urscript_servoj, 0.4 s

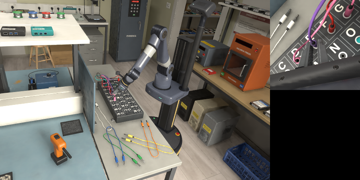R joints -1 34 101 -56 34 98, 535 -90 83, 37 -45 -81, -78 -62 -1, 12. Torso joints 472. Base. Camera 1418 873 924, -65 -56 -52, -70 70 12
servoj([-0.0262, 0.5936, 1.7708, -0.9694, 0.5952, 1.7075])
rq_move(226)
set_torso([0.472])
set_base([0.000, 0.000, 0.0000])

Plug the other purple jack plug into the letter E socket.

servoj([-0.0228, 0.6334, 1.7701, -0.9961, 0.5750, 1.7426])
rq_move(255)
